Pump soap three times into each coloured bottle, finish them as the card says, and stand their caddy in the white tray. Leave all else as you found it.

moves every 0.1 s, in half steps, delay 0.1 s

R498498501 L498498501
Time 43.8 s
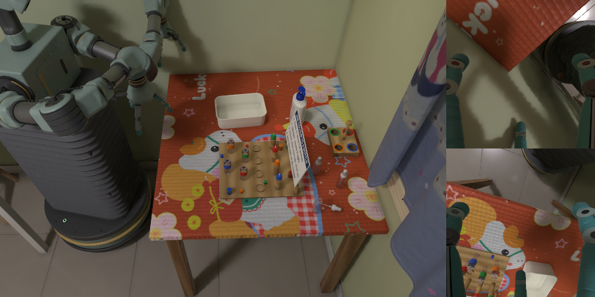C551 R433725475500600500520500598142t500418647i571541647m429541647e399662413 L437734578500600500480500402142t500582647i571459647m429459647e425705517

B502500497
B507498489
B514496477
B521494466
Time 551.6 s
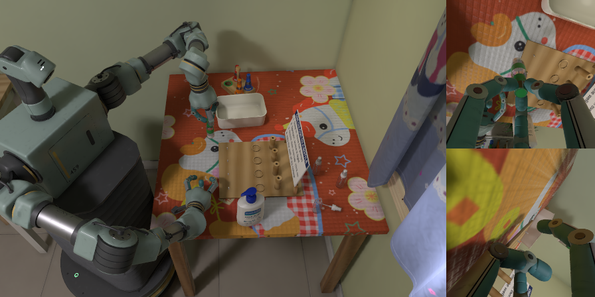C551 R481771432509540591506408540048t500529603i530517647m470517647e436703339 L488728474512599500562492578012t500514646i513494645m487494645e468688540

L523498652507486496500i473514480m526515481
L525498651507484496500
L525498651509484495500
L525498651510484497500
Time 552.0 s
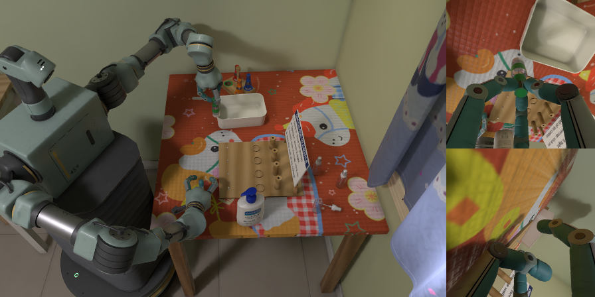C551 R481771432509540591506408540048t500529603i530517647m470517647e436703339 L492728500514599505555489582012t500514646i512494645m487495645e449693553

L525500651508486498500
L525504651507486496500e429492528
L525512651507486496500
L524522649509486495500
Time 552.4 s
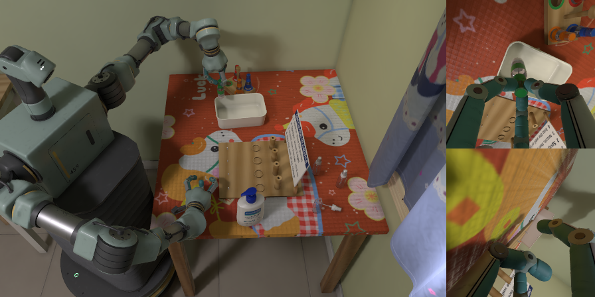C551 R481771432509540591506408540048t500529603i530517647m470517647e436703339 L497729526514599509548485587012t500514646i512494645m487495645e435695560

L523534646509484495500
L522544635509486495500
L520550619506486494500
L513550586e492518502
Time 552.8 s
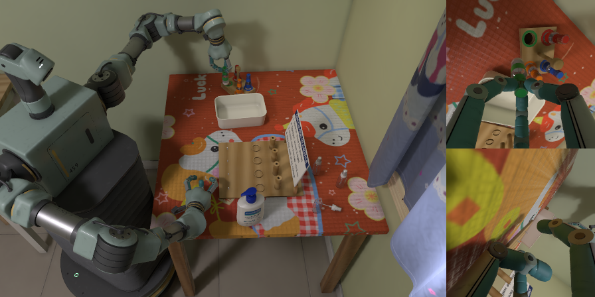C551 R481771432509540591506408540048t500529603i530517647m470517647e436703340 L501734551515598515539480590012t500514646i512494645m487495645e427694562

Re503504503 L507544552503494497500e498520501
L503528522
hold
hold
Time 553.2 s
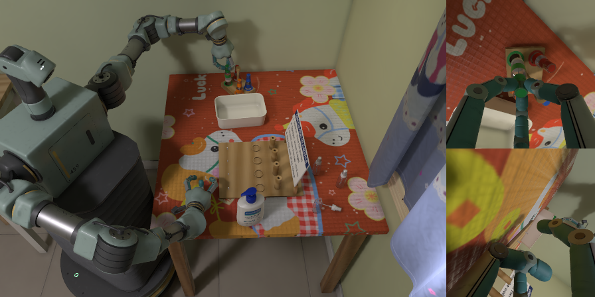C551 R481771432508540591506409540048t500529603i530517647m470517647e436703339 L503742563516597517535478591012t500514646i512494645m487495645e425697563

hold
hold
hold
L491502498503500491500
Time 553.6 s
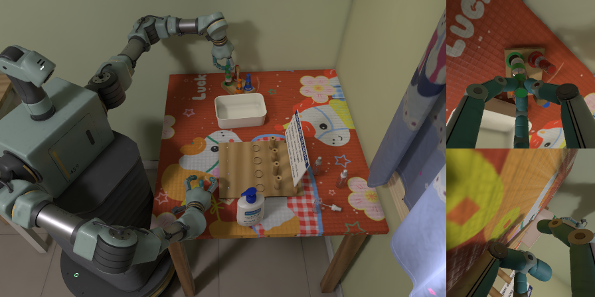C551 R481771432509540591506408540048t500529603i530517647m470517647e436703339 L503743564516597518535478591012t500514646i512494645m487495645e425697563

L482506497505502482500
L474512495507502475500
L473512494505504474500
L479514494502502480500
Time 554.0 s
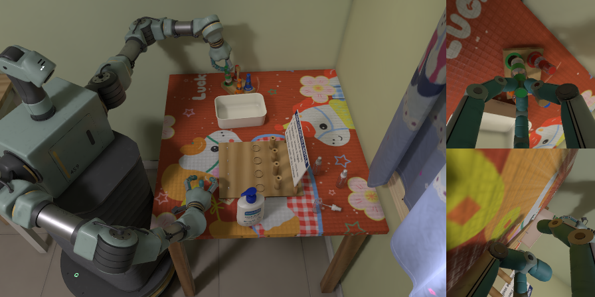C551 R481771432509540591506408540048t500529603i530517647m470517647e436703339 L501745563525594521533471590012t500514646i512494645m487495645e416701564

L488514495501502489500
L492512494
L492508494498500501500
L498502499494500506500
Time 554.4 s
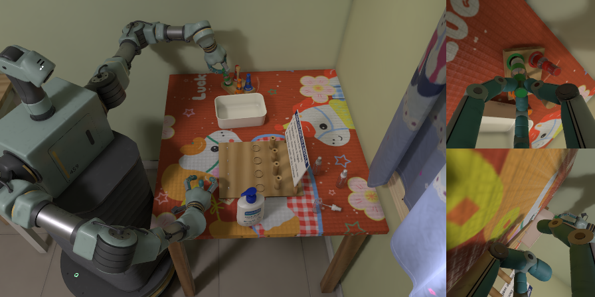C551 R481771432509540591506408540048t500529603i530517647m470517647e436703339 L499747562532592521533469589012t500514646i512494645m487495645e412703564

L505498509485500513500
L513496517479500519500
L517496520475500522500
L518500519475500522500
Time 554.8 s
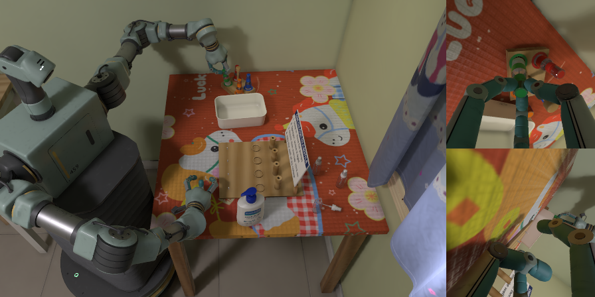C551 R481771432509540591506408540048t500529603i530517647m470517647e436703339 L500748564524596513534479592012t500514646i512494645m487495645e418701564

L518502519479500519500
L514508519484500515500
L508512514488500510500
L505516509494500506500
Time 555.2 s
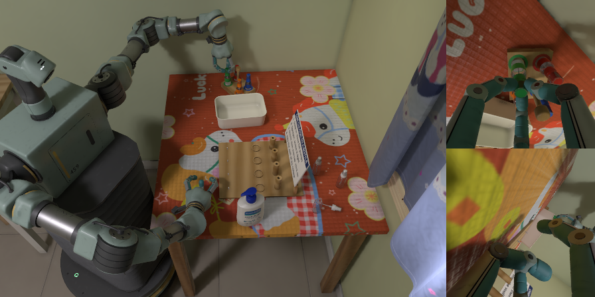C551 R481771432509540591506408540048t500529603i530517647m470517647e436703339 L503749567513599501536494593012t500514646i512494645m487495645e426698563

L501514504e515508495
L500508500
hold
hold
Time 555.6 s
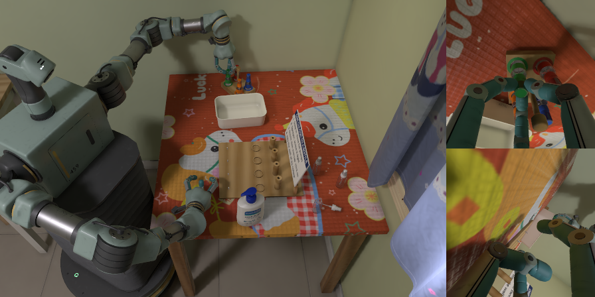C551 R481771432509540591506408540048t500529603i530517647m470517647e436703339 L504752568512599498536497593012t500514646i512494645m487495645e427699562

hold
hold
Lt500489495i485508491m514508492
Lt500499500i499500500m501500500
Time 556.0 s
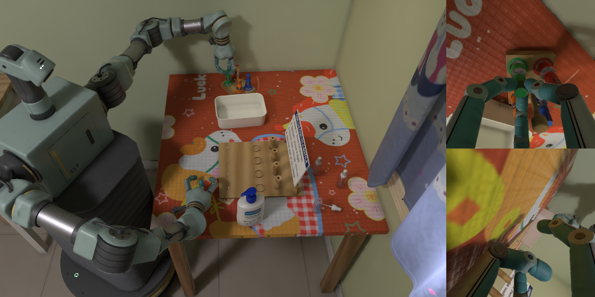C551 R481771432509540591506408540048t500529603i530517647m470517647e436703339 L504752568512599499536497593012t500514646i512494645m487495645e427699562

Lt500501500i501499500m499499500
Lt500502499i502499500m498499500
Lt500503499i503499499m497499499
Lt500508500i507496500m493496500
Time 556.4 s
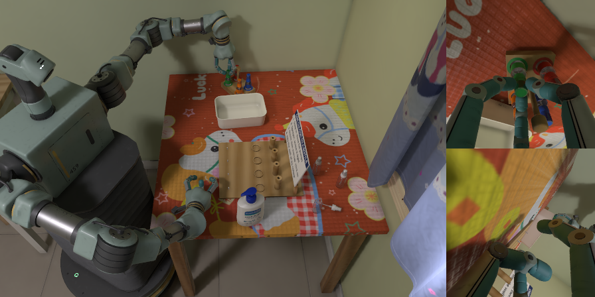C551 R481771432509540591506408540048t500529603i530517647m470517647e436703339 L504752568512599499536497593018t500517646i514492646m484493646e427699562

Lt500508500i507495500m493495500
Lt500506501i506496501m495495501
hold
Li502499501
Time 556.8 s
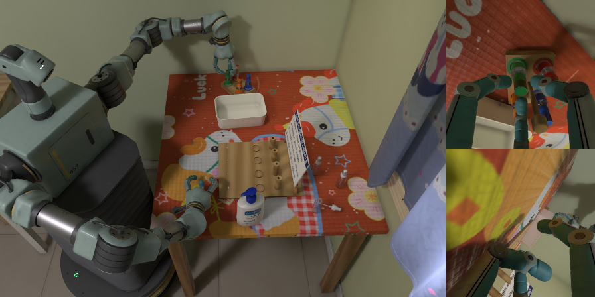C551 R481771432509540591506408540048t500529603i530517647m470517647e436703339 L504752568512599499536497593032t500525646i521488646m478489646e427699562

Lt500501500
hold
L498486499
L498466499
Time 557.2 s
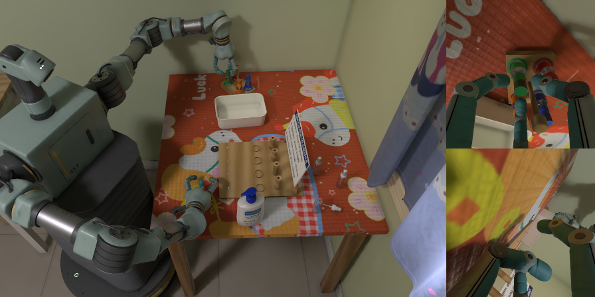C551 R481771432509540591506408540048t500529603i530517647m470517647e436703339 L504752568512599499536497593035t500526647i522488647m478488646e427699562

L498444499
L498428499
L501426498498490501500
L511436495497472503500
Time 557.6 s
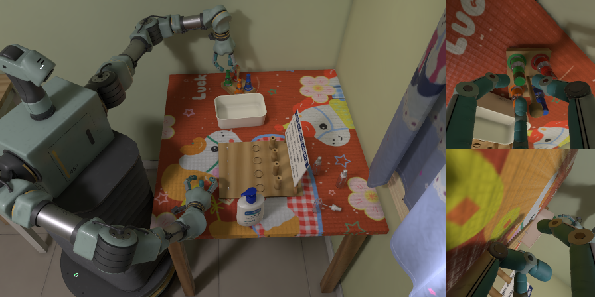C551 R481771432509540591506408540048t500529603i530517647m470517647e436703339 L504745568512599499536497593035t500526646i522488647m478488646e427697562

L526452488496444507500
L539466484495414512500e577490477
L545480482494396514500e584494468
L545490482496392514500e582496467
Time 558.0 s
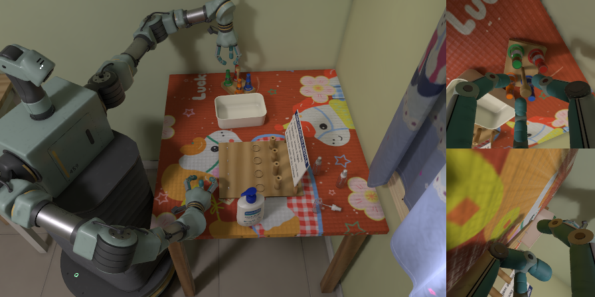C551 R481771432509540591506408540048t500529603i530517647m470517647e436703339 L509736566507600499501501600035t500526646i522488647m478487646e438693559

L535502485498410513500
L524514489500440508500
L513518494501470504500
hold
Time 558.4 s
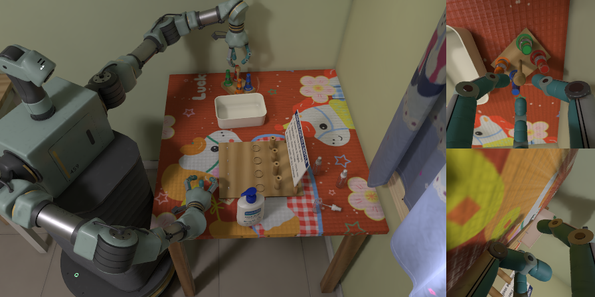C551 R481771432509540591506408540048t500529603i530517647m470517647e436703339 L515737564500600500454500589035t500526646i522488647m478487646e446693555

hold
L498498499
hold
hold
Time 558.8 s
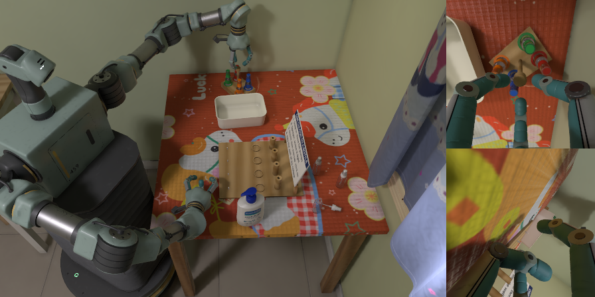C551 R481771432509540591506408540048t500529603i530517647m470517647e436703339 L515738564500600500452500588035t500526646i522488647m478487646e446693555

L495516497
L495536497
L496546499
L496540499
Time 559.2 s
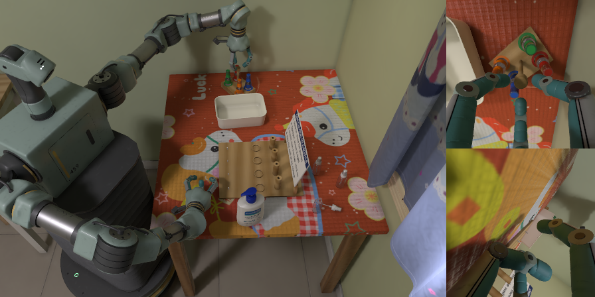C551 R481771432509540591506408540048t500529603i530517647m470517647e436703339 L515742564500600500452500588035t500526646i522488647m478487646e445694556

L498524499
hold
L498500499
hold
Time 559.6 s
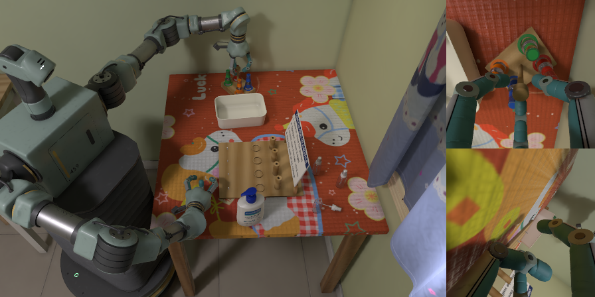C551 R481771432509540591506408540048t500529603i530517647m470517647e436703339 L515747564500600500452500588035t500526646i522488647m478487646e445694556

hold
Lt500496500i496502500m503501500
Lt500495500m504502500
Li495502500
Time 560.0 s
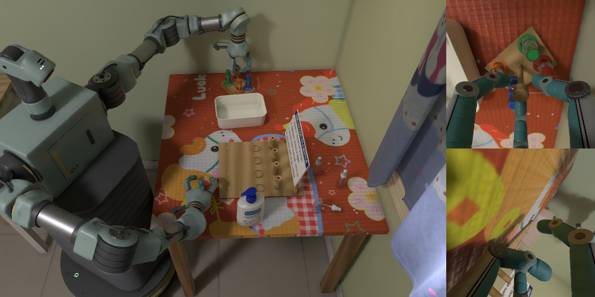C551 R481771432509540591506408540048t500529603i530517647m470517647e436703339 L515747564500600500452500588034t500526646i522488647m478488646e445694556

Lt500495500i495502500m504502500
Lt500495500i496502500m504502500
Lt500495500i496503500m504502500
Lt500495500i496503500m504502500
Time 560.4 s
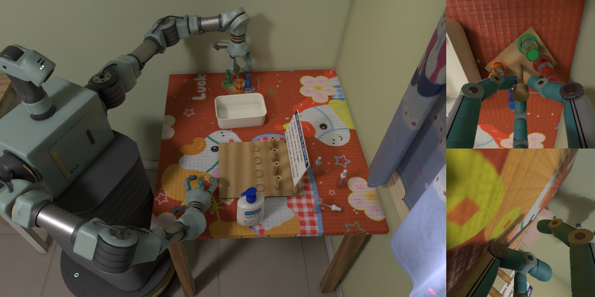C551 R481771432509540591506408540048t500529603i530517647m470517647e436703339 L515747564500600500452500588021t500518647i516491647m483490646e445694556

Lt500499500i495503500m504502500
Li499501499m500501500
Lt500492496i490506494m509505495
Lt500484492i482511488m517510489
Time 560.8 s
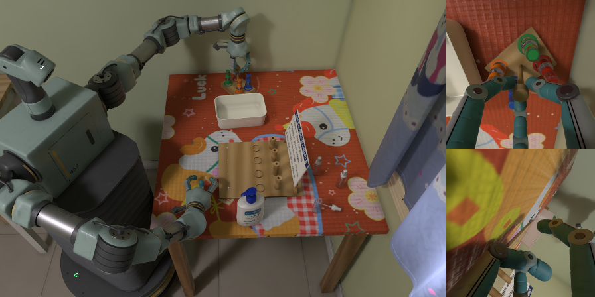C551 R481771432509540591506408540048t500529603i530517647m470517647e436703339 L515747564500600500452500588018t500517647i515492647m485491647e445694556

Lt500480489i476514483m523513484
Lt500483491i480512486m520512487
Lt500487493i483509489m517510489
Lm516510489
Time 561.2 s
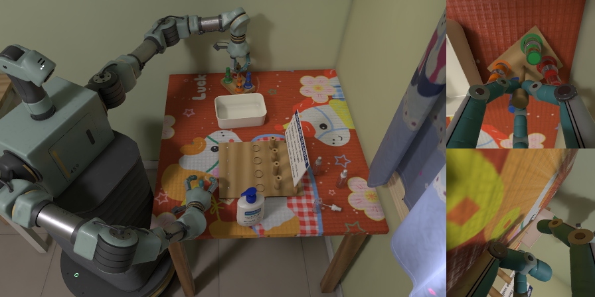C551 R481771432509540591506408540048t500529603i530517647m470517647e436703339 L515747564500600500452500588004t500510644i508495643m491494643e445694556

hold
hold
hold
hold
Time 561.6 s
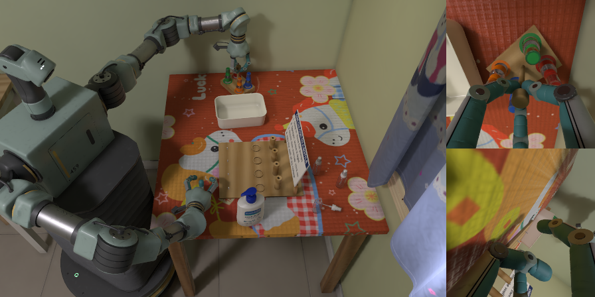C551 R481771432509540591506408540048t500529603i530517647m470517647e436703339 L515747564500600500452500588004t500510644i508495644m491495644e445694556

hold
hold
L498488499
L498482499
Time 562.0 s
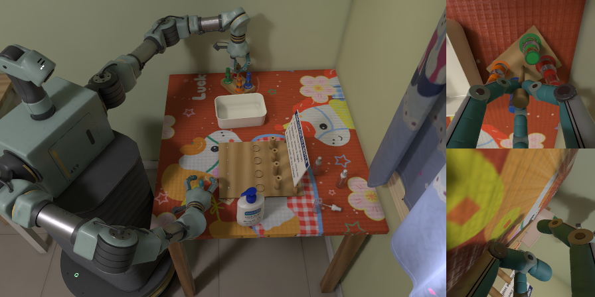C551 R481771432509540591506408540048t500529603i530517647m470517647e436703339 L515747564500600500452500588004t500510644i508495644m491495644e445694556

L498476499
L495476497
L496478499
hold
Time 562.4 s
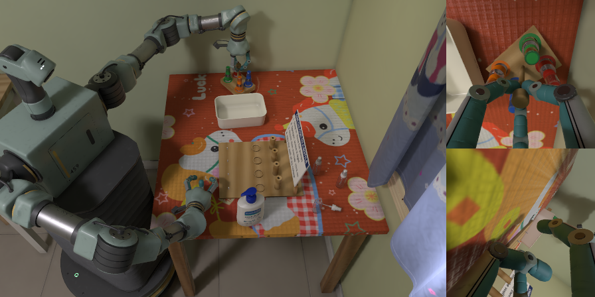C551 R481771432509540591506408540048t500529603i530517647m470517647e436703339 L515745564501600500452500588004t500510644i508495644m491495644e445694556

hold
L498494499
hold
hold
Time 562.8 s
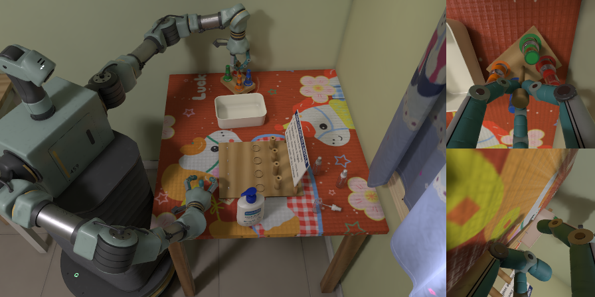C551 R481771432509540591506408540048t500529603i530517647m470517647e436703339 L515743564500600500452500588004t500510644i508495644m491495644e445694556

Li484509490
hold
hold
hold
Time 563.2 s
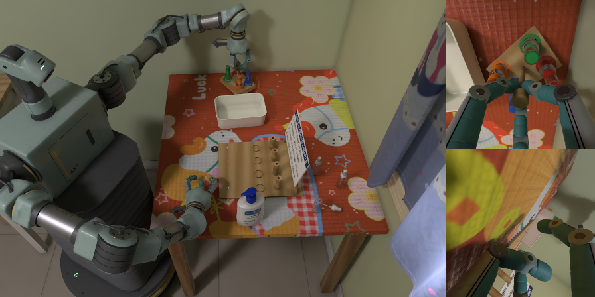C551 R481771432509540591506408540048t500529603i530517647m470517647e436703339 L515743564500600500452500588004t500510644i508495644m491495644e445694556

hold
hold
hold
hold
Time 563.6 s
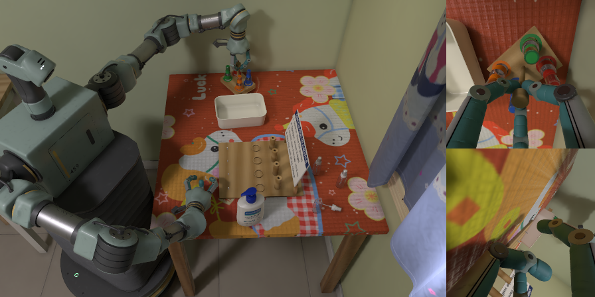C551 R481771432509540591506408540048t500529603i530517647m470517647e436703339 L515743564500600500452500588004t500510644i508495644m491495644e445694556

hold
hold
hold
hold
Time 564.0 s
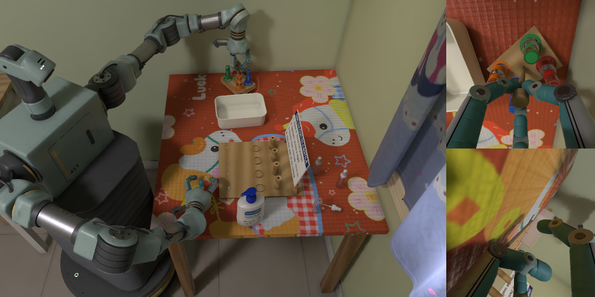C551 R481771432509540591506408540048t500529603i530517647m470517647e436703339 L515743564500600500452500588004t500510644i508495644m491495644e445694556

hold
hold
hold
hold
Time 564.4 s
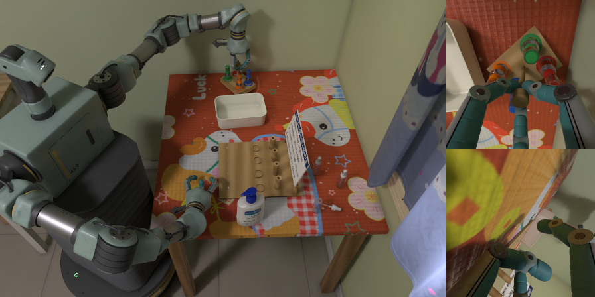C551 R481771432509540591506408540048t500529603i530517647m470517647e436703339 L515743564500600500452500588004t500510644i508495644m491495644e445694556

hold
hold
Li485510489m516511488
hold
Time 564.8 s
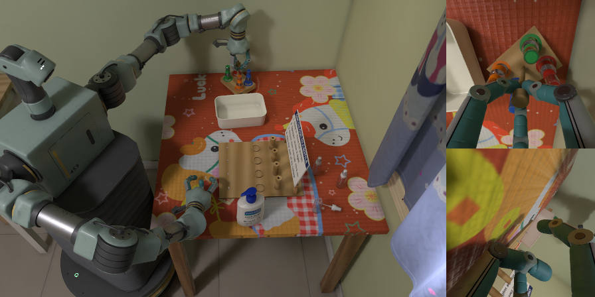C551 R481771432509540591506408540048t500529603i530517647m470517647e436703339 L515743564500600500452500588004t500510644i508495644m491495644e445694556

hold
hold
hold
hold
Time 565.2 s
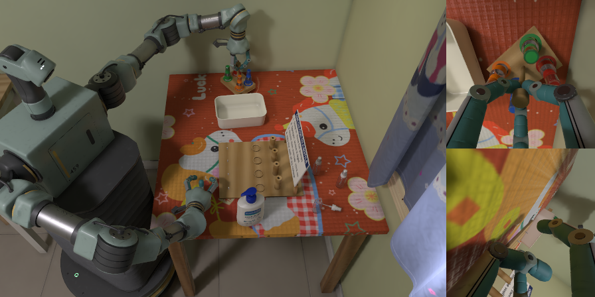C551 R481771432509540591506408540048t500529603i530517647m470517647e436703339 L515743564500600500452500588004t500511644i508496644m491495644e445694556

hold
hold
hold
hold
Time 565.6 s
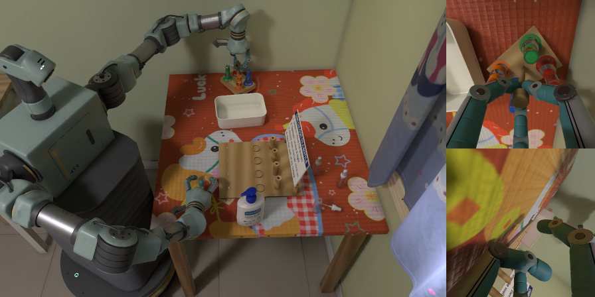C551 R481771432509540591506408540048t500529603i530517647m470517647e436703339 L515743564500600500452500588004t500511644i508496644m491495644e445694556

hold
hold
hold
hold
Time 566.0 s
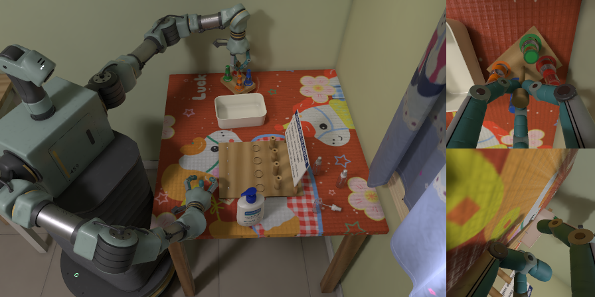C551 R481771432509540591506408540048t500529603i530517647m470517647e436703339 L515743564500600500452500588004t500511644i508496644m491495644e445694556

hold
hold
hold
hold
